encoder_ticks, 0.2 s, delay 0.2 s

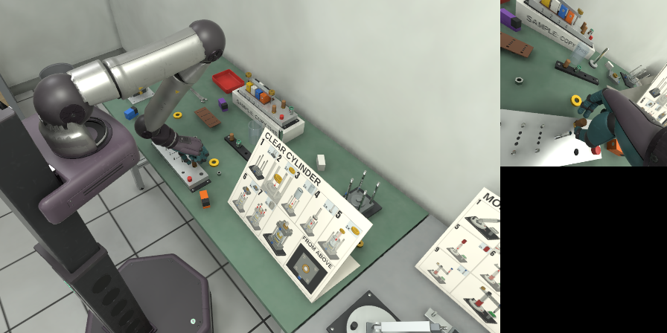R joints 17 86 24 121 35 -74 -10, 382 -2 53, 3 -3 -100, 78 -62 4, 24, tips 15 27 124, 24 67 125, 7 66 125, -10 41 66, -21 39 60. Torso joints 902. Base. Camera -189 -688 1009, 52 40 -75, 61 -79 0
2242,3029,2324,3423,2442,1205,1940,24,15,27,124,24,67,125,7,66,125,-10,41,66,-21,39,60,902,0,0,2048

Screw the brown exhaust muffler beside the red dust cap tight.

2262,2947,2062,3428,1698,1419,1841,24,15,27,124,24,67,125,7,66,125,-10,41,66,-21,39,59,902,0,0,2048
